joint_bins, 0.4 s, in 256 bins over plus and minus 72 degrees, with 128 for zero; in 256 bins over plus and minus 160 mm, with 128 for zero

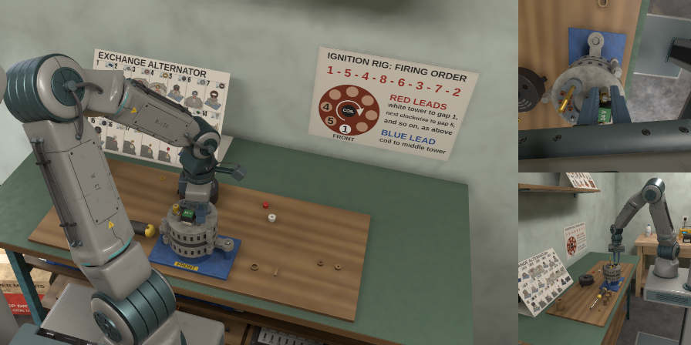R joints -67 26 -78 135 37 45 41, 390 -2 182, 0 0 -100, -98 -20 0, 15. Torso joints 590. Base. Camera -416 -314 1087, 73 17 -67, 26 -96 4

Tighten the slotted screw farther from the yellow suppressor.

126 132 123 128 134 131 139 0 128 128 128 128
